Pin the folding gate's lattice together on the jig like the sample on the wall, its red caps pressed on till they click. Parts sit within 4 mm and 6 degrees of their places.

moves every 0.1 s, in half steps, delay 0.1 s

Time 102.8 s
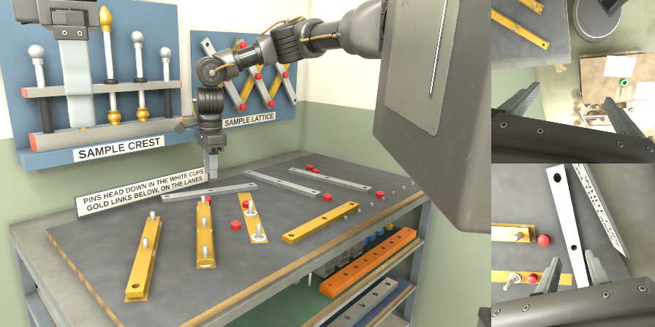C517 R476589503500600499461501592042e531495506 L458517344500600500542500409110e489421293

hold
hold
R500526500
R500552500
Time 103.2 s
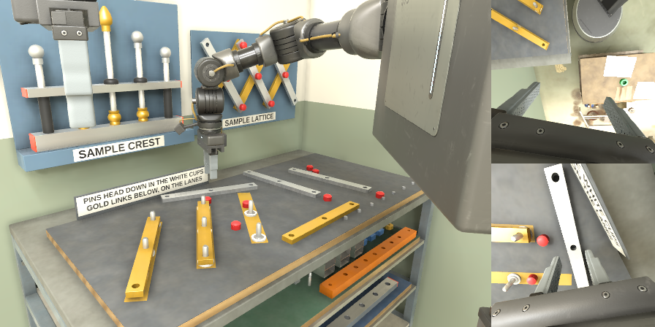C517 R475591503500600500461500592042e530496506 L458517344500600500542500409110e489421293

R502562500
R500552500
R500538500
R500522500
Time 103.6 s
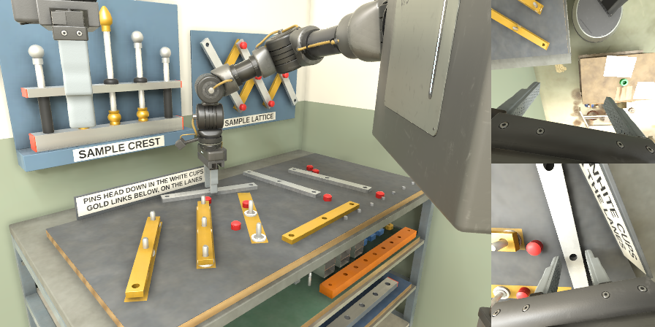C517 R476602503500600500461500592042e528501504 L458517345500600500542500409110e489421293

R500508498
hold
hold
R500500500500500500460
R500500500500500500460
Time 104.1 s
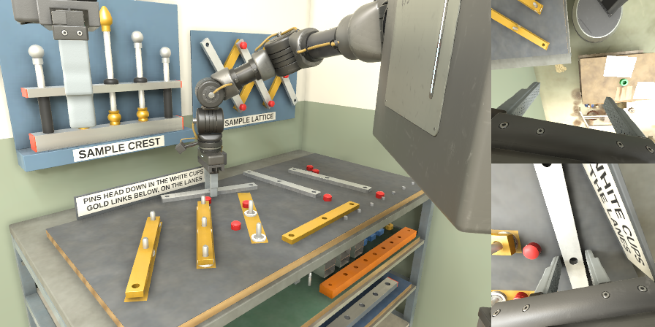C517 R476603503500600500461500592042e528502504 L458517344500600500542500409110e489421293

R500500500500500500460
R500498500500500500461
hold
hold
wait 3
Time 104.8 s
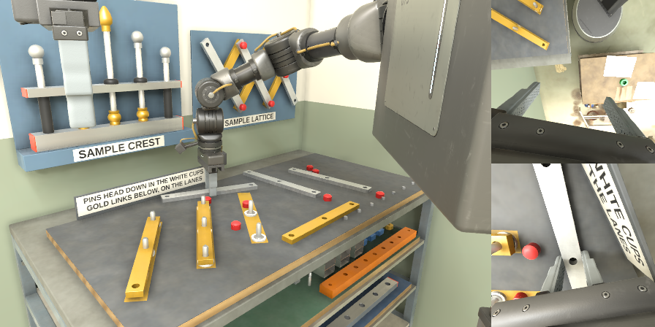C517 R475603503500600500461500592030e528502504 L458517344500600500542500409110e489421293

hold
hold
hold
R502498498
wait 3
R500476500
R500452498e507468507
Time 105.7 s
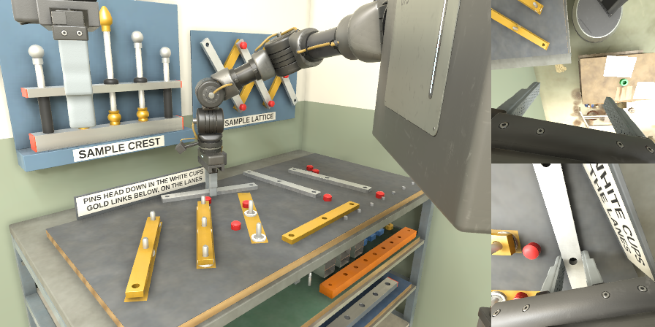C517 R476603503500600500461500592030e528501505 L458517344500600500542500409110e489421293

R496426489500502500500
R494416475500504500500
R485426448500510500500
R476448421500516500500
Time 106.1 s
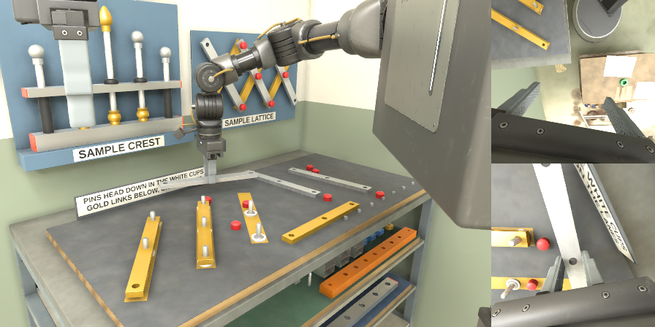C517 R475588499500600500463500593030e529494506 L458517345500600500542500409110e489421293

R469472402500520500500
R466486398500522500500e450488470
R466496396500522500500e437490462
R468496396498520500500e438496460
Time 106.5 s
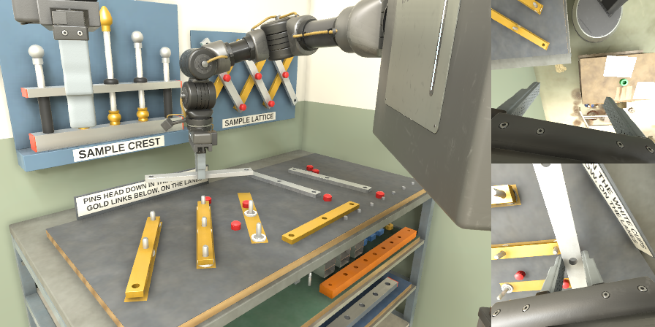C517 R468583480500600500477499597030e519492500 L458517344500600500542500409110e489421293

R469498394498520500500e437494454
R470498396500522500500e436486446
R468498396500522500500e433490441
R468498398500522500500
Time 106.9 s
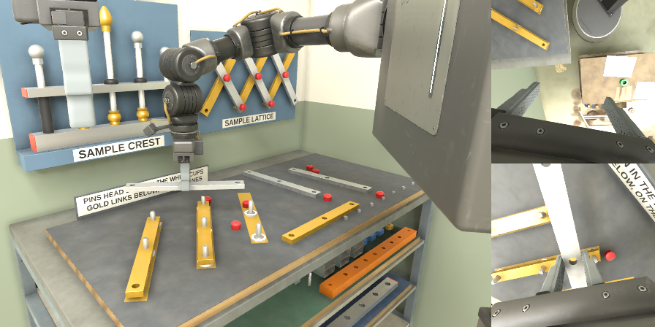C517 R462583458500600500493500600030e506490489 L458517345500600500542500409110e489421293

R466496396500522500500e437498432
R468498396500520500500e438492425
R468500396500520500500e442496421
R470506400500520500500e448510422
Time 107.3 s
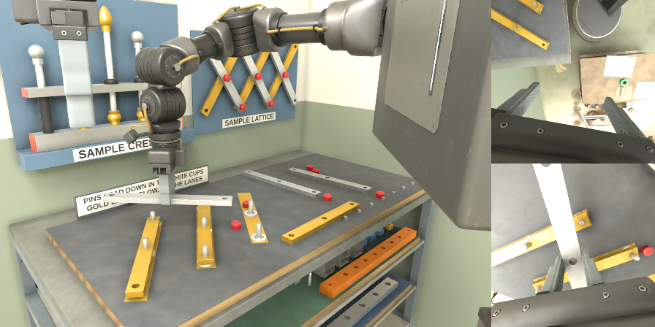C517 R455583437500600500508500600030e493490474 L458517345500600500542500409110e489420293

R472516409498518500500e457518428
R477526427498516500500
R486530454500510502500
R494530477500504502500
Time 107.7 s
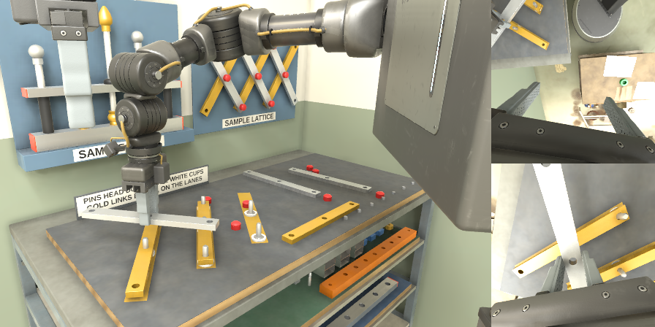C517 R450588420500600500521500598030e486494460 L458517344500600500542500409110e489421293

R499518492
hold
R500498500500500500500
hold
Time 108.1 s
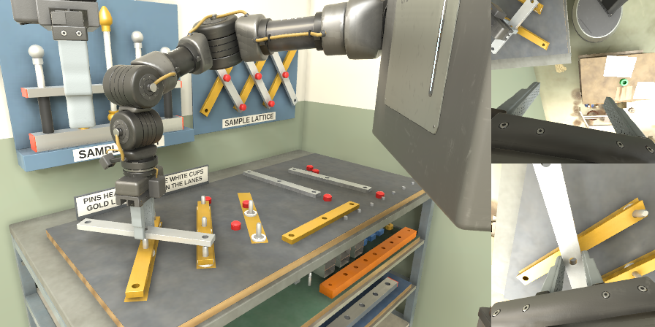C517 R450591418500600500522500598030e486496459 L458517345500600500542500409110e489421293

R502498500
hold
hold
R500500500
R500502500
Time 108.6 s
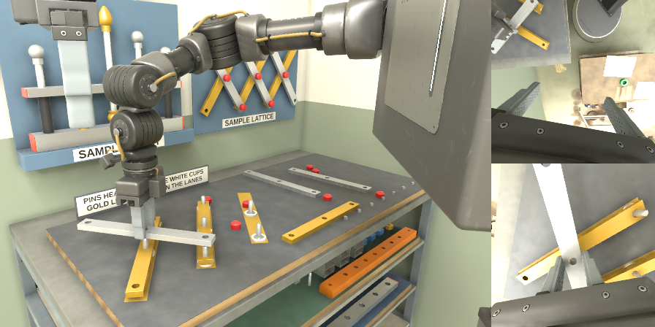C517 R450591418500600500521500598030e486496459 L458517344500600500542500409110e489421293

R502506500
R502508500
R500510500
R500510500
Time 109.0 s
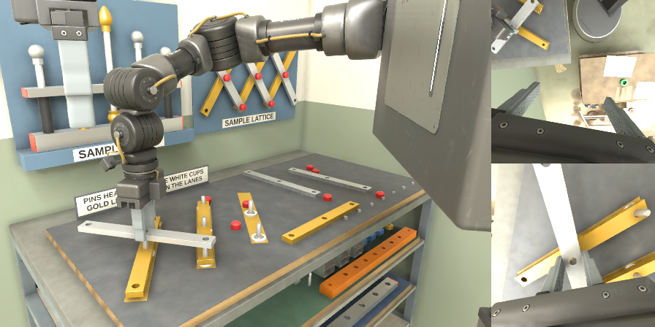C517 R450593418500600500521500598030e486498459 L458517344500600500542500409110e489421293

R500510500
R502508500
R502508500
R502510500
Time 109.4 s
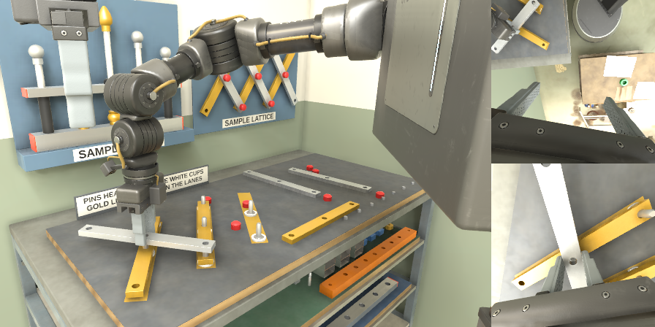C517 R450595418500600500521500598030e486499459 L458517344500600500542500409110e489421293

R500512500
R500510500
R502508500
R502504500
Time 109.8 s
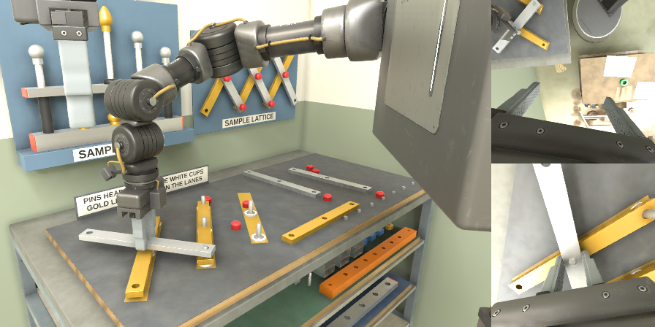C517 R450598418500600500522500598030e486501458 L458517344500600500542500409110e489421293

hold
hold
R500500500500502500510
R500500500500500500508
R500500498500500500500
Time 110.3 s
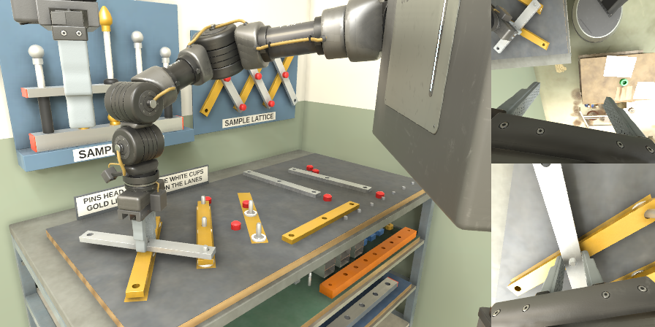C517 R450599418500600500522500598030e486501458 L458517344500600500542500409110e489421293

hold
R502496502
R505478505
R511458514500502500500
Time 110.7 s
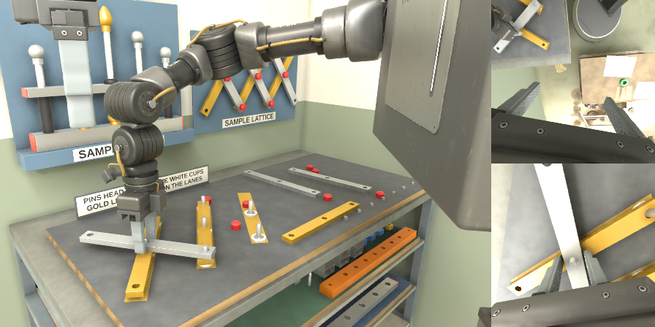C517 R450598418500600500522500598038e486500459 L458517344500600500542500409110e489421293

R528448534500508500500
R548452555500512500497
R563468572500514500500
R571484583500516498500
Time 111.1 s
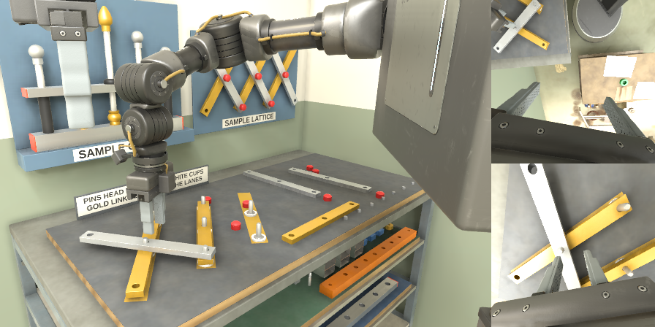C517 R457588426499600500527500596035e493495472 L458517344500600500542500409110e489421293

R574494587500518498500
R574498585500518500500e569492581
R574500585500516500500
R574500585500516500500
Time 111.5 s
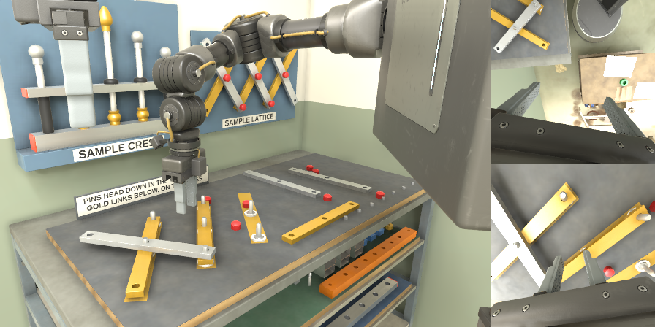C517 R472587444500600500539500592035e507493490 L458517345500600500542500409110e489420293

R576502586500518498500
R574500585500518500500
R576500586500518500500
R574502585500516500500
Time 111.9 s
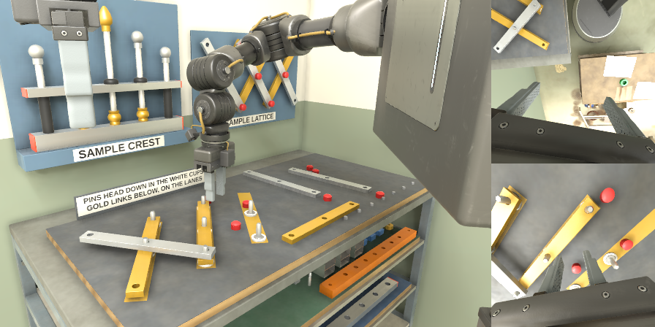C517 R487587462499600500550500586035e527493504 L458517344500600500542500409110e489420293

R566502576500516498500
R558502565500514498500
R543506549502510500500
R528508534502506500500
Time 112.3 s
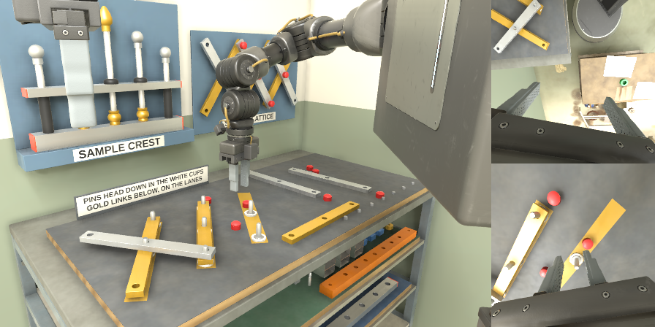C517 R500588477500600500559500580035e544493512 L458517344500600500542500409110e489420293

R513506516
hold
R500500500
hold
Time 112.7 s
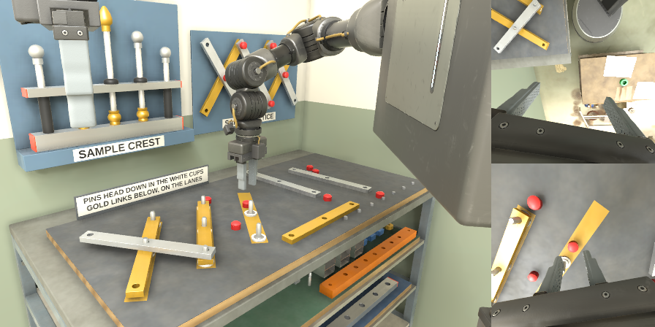C517 R502589480500600500561500579035e546493513 L458517344500600500542500409110e489420293

hold
R500526500
R500552500
R500560500e485522495
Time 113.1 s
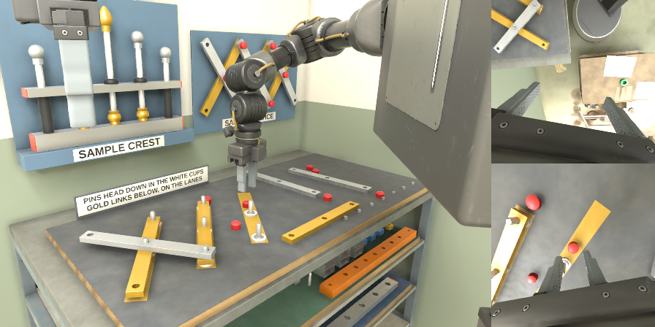C517 R502594480500600500561500579035e545496512 L458517344500600500542500409110e489420293

R500552500e485516495
R500536500
R500522498
hold
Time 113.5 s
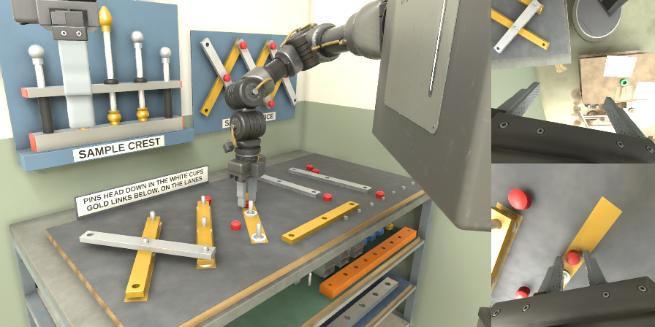C517 R502602480500600500561500579035e542499511 L458517344500600500542500409110e489421293

R502502500
hold
R500500500500500500465
hold
hold
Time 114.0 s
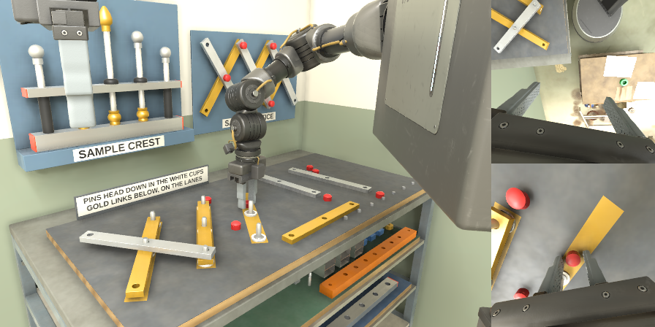C517 R502602481500600500561500579035e542499511 L458517344500600500542500409110e489421293

hold
hold
hold
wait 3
R500478500
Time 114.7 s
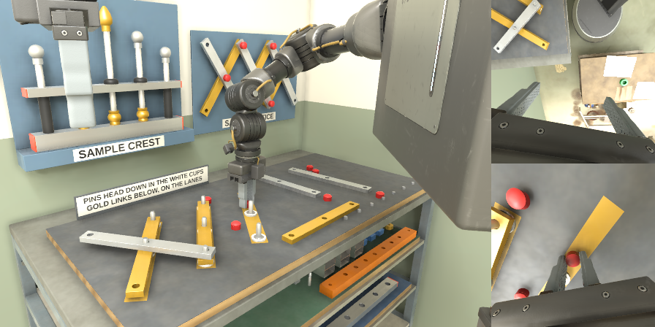C517 R502602480500600500561500579023e542499511 L458517344500600500542500409110e489421293

R499456496
R494438479
R488434455
R477446429
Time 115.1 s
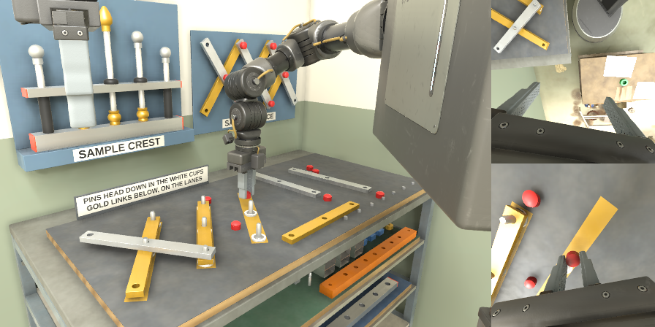C517 R501591476499600500561500579023e542495511 L458517345500600500542500409110e489421293

R472464409
R468482400e408496459
R468490398e404498452
R468494398e401490442
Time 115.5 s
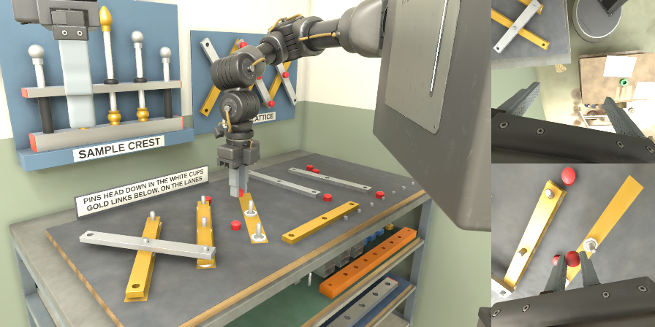C517 R495586457500600501561500579023e525493503 L458517344500600500542500409110e489421293

R470496396e397480431
R470496398
R468494398
R468496398
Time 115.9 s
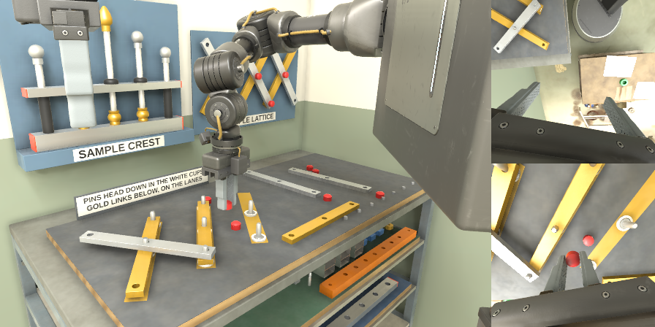C517 R489585436500600501561499579023e505491488 L458517344500600500542500409110e489421293

R468496398498500500500e423490410
R474498407e432478412
R476496421e448480424
R482498440
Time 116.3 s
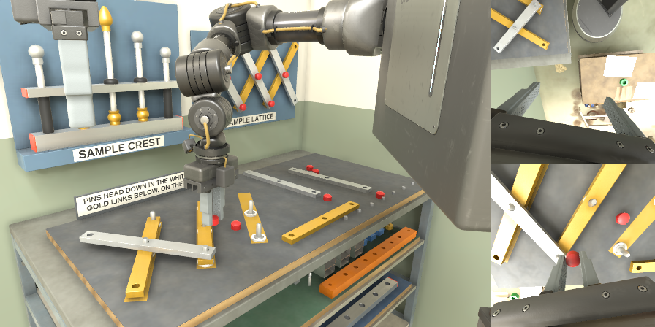C517 R483585417500600500561500579023e491488470 L458517344500600500542500409110e489421293

R487498458
R495500481
hold
hold
